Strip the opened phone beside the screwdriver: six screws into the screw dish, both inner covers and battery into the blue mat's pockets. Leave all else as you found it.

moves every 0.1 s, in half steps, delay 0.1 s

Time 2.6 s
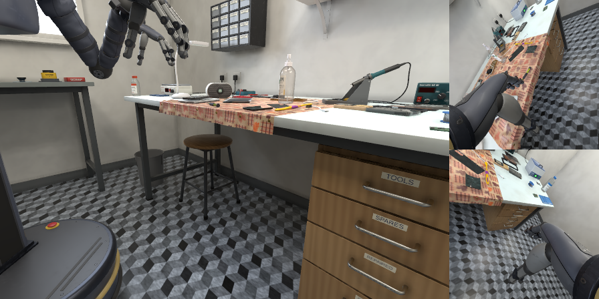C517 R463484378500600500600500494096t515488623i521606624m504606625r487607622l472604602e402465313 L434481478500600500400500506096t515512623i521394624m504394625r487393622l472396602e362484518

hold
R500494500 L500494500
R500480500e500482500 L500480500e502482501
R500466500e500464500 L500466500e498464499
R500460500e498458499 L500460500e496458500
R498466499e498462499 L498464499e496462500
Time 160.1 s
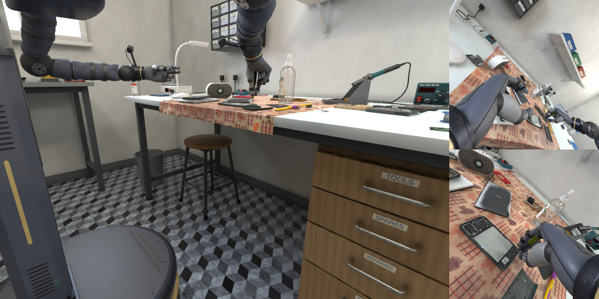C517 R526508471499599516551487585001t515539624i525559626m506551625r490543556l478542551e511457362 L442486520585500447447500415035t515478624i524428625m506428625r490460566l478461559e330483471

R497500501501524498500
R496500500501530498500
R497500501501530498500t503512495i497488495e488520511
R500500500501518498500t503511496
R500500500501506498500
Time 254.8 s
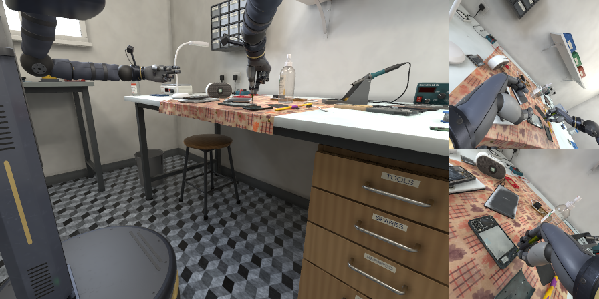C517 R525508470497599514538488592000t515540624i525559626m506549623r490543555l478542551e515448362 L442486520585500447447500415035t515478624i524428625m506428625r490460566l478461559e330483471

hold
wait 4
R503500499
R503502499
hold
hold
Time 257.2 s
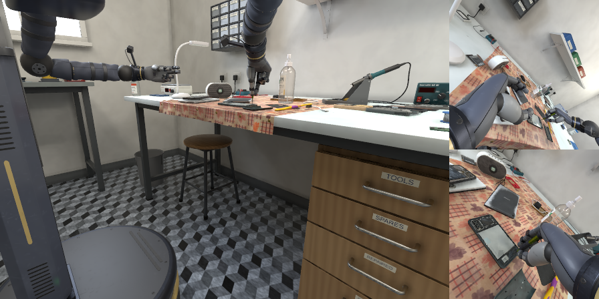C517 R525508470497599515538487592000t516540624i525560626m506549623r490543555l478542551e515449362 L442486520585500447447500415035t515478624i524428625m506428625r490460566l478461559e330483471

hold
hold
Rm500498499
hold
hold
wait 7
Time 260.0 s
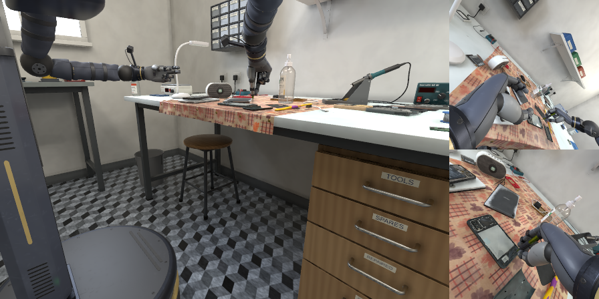C517 R526508470497599515538487592000t516540624i525559626m506548623r490543555l478542551e515449362 L442486520585500447447500415035t515478624i524428625m506428625r490460566l478461559e330483471

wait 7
Ri496486495m500499500
hold
hold
hold
hold
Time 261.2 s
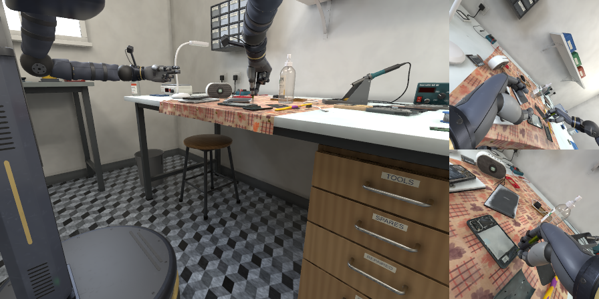C517 R525508470497599515538487592000t516540624i524560626m506548623r490543555l478542551e515449362 L442486520585500447447500415035t515478624i524428625m506428625r490460566l478461559e330483471

hold
R503502499
hold
hold
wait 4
R499516497
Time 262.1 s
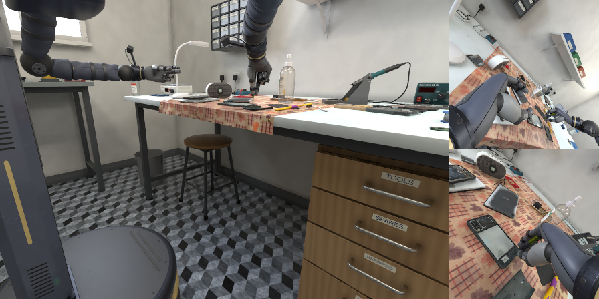C517 R526508470497599515538487592000t516540624i524560626m506548623r490543555l478542551e515448362 L442486520585500447447500415035t515478624i524428625m506428625r490460566l478461559e330483471

R498526496500502500500
R497526493e498504499
Rt501516494i499489496m500498499
R499526497
hold
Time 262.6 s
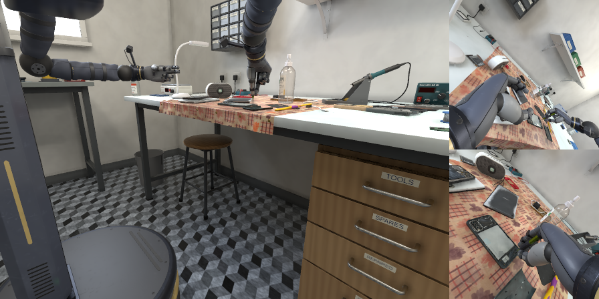C517 R525508470498599516538486591000t516540624i524560626m506548623r490543555l478542551e515448362 L441486519585500447447500415035t515478624i524428625m506428625r490460566l478461559e330483471

hold
hold
hold
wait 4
R499526497
hold
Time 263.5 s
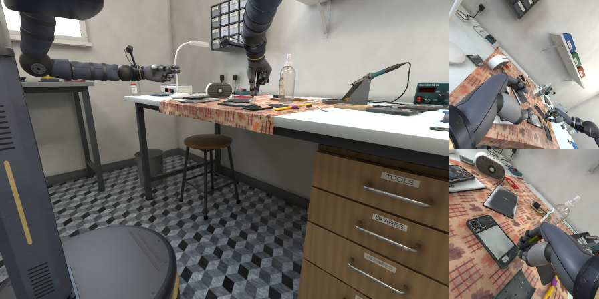C517 R526508470498599516538486591000t516540624i525559626m506548623r490543555l478542551e515448362 L441486519585500447447500415035t515478624i524428625m506428625r490460566l478461559e330483471

hold
hold
hold
hold
hold
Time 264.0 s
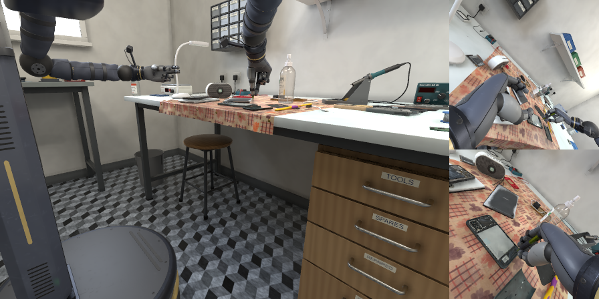C517 R526508470498599516538486591000t516540624i525559626m506548623r490543555l478542551e515448362 L441486519585500447447500415035t515478624i524428625m506428625r490460566l478461559e330483471

hold
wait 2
R499526497496492502500
R499526497496484502500
R499526497496482502500
R499526497496482502500
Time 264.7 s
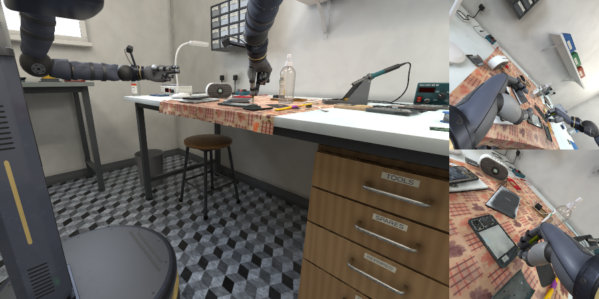C517 R526508470497599516533486593000t516540624i525559626m506548623r490543555l478542551e516447362 L441486519585500447447500415035t515478624i524428625m506428625r490460566l478461559e330483471

hold
R499526497497496501500
hold
hold
hold
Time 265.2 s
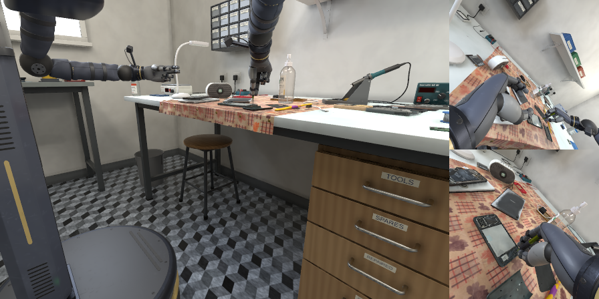C517 R526508470496599515525486596000t516540624i525559626m506547622r490543555l478542551e517445363 L441486519585500447447500415035t515478624i524428625m506428625r490460566l478461559e330483471

hold
hold
hold
hold
R499526497496492502500
R499526497496484502500
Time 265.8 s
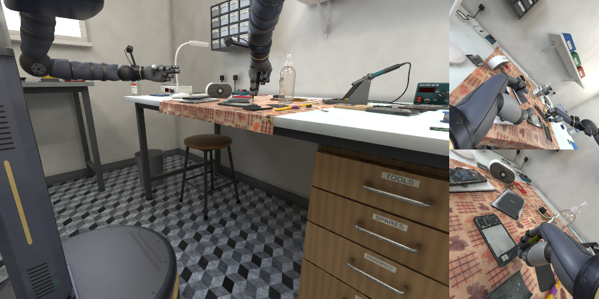C517 R526508470496599515525486596000t516540624i525559626m506547622r490543555l478542551e517445363 L441486519585500447447500415035t515478624i524428625m506428625r490460566l478461559e330483471

R499526497497482501500
R502526497497482501500
hold
R499526497
R499526497497498501500
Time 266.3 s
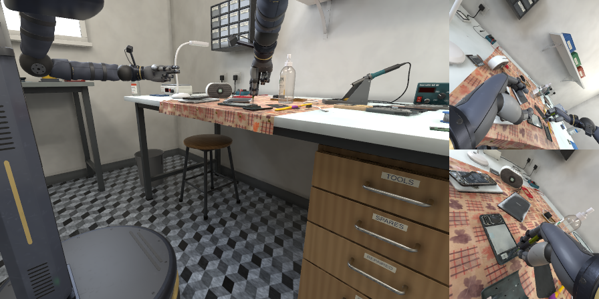C517 R526508470494599515512486598000t517540624i525559626m506547622r490543555l478542551e518442364 L441486519585500447447500415035t515478624i524428625m506428625r490460566l478461559e330483471

hold
hold
hold
hold
hold
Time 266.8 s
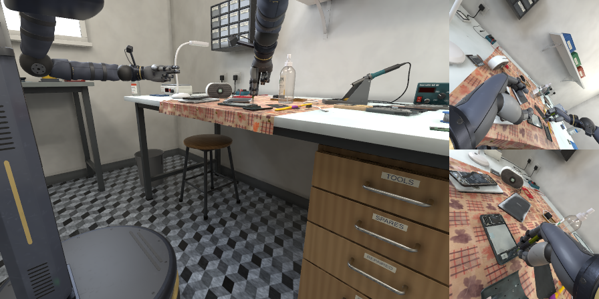C517 R526508470494599515512486598000t516540624i525559626m506547622r490543555l478542551e518442364 L441486519585500447447500415035t515478624i524428625m506428625r490460566l478461559e330483471

hold
R500526496496492502500
R500526496497484501500e501498510
R500526496496482500500
R500526496496482500500
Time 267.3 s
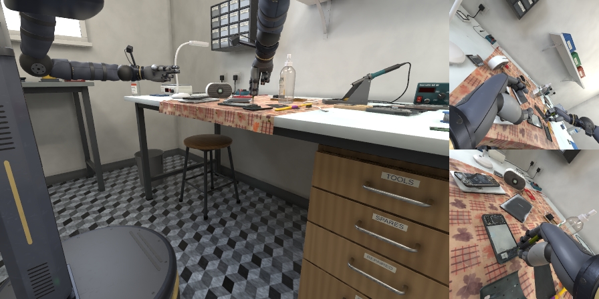C517 R526508470493599515506486599000t517540624i525560626m506547622r490543555l478542551e519441365 L441486519585500447447500415035t515478624i524428625m506428625r490460566l478461559e330483471

R500526496497488501500
hold
hold
hold
hold
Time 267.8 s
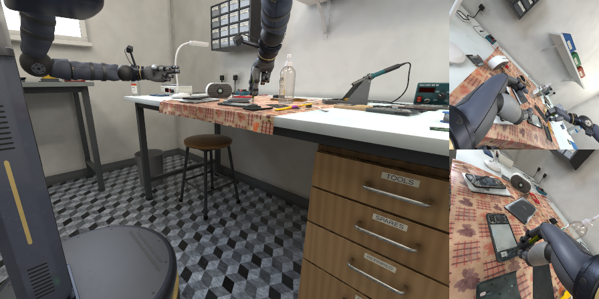C517 R526508470492599514498486599000t516541623i525560626m506547622r490543555l478542551e518442366 L441486519585500447447500415035t515478624i524428625m506428625r490460566l478461559e330483471

hold
hold
hold
hold
hold
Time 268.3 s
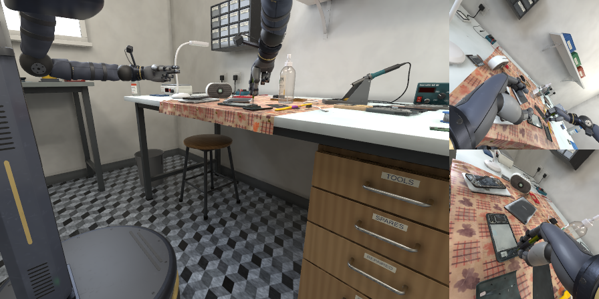C517 R526508470492599514498486599000t516541623i525560626m506548622r490543555l478542551e518442366 L441486519585500447447500415035t515478624i524428625m506428625r490460566l478461559e330483471

hold
hold
Rt500508497i498494498m500499499
Rt501500500i500500501m500499500
Rt500498500i500501500m500502500
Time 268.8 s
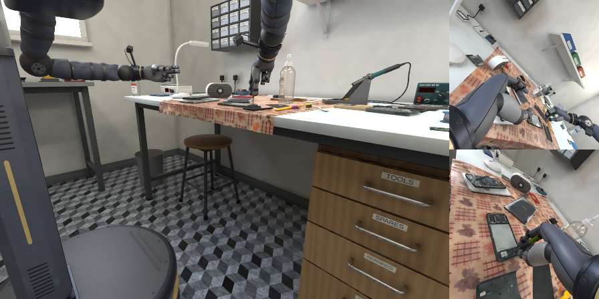C517 R526508470492599514498486599000t516541623i526560626m506548622r490543555l478542551e518442366 L441486519585500447447500415035t515478624i524428625m506428625r490460566l478461559e330483471

R498526496t500497500i500502499m500503500
Rt499497500i500503499m500505500
Rt499493500i499505499m500512502r500499502l500499501
Rm500515503r500498506l501497503
Ri498500500m500515503r500499504l500499504
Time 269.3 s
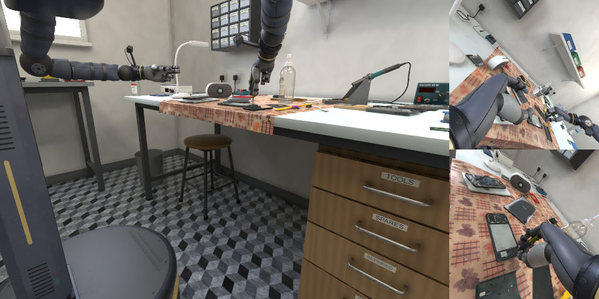C517 R527508470492599514498486599007t516536624i526564626m506553622r490543556l478542551e518442366 L441486519585500447447500415035t515478624i524428625m506428625r490460566l478461559e330483471

Rt500497501i499497500m500507502r500497504l500499503
Rm500500501r500499505l500501504
Rl501499505
Rm500497500
Rr500500502
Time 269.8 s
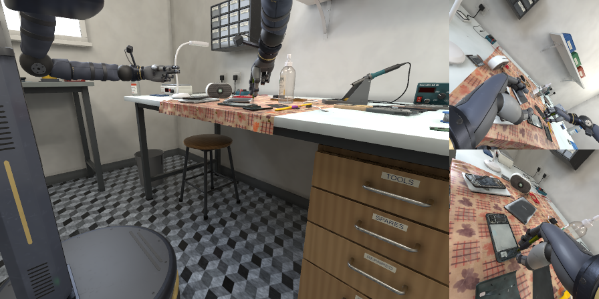C517 R527508470492599514498486599018t515531625i524564626m506564626r490540564l478540557e518442366 L441486519585500447447500415035t515478624i524428625m506428625r490460566l478461559e330483471

hold
Rr500500501
hold
R498526496494508501500
R495526497496526502500e498506492
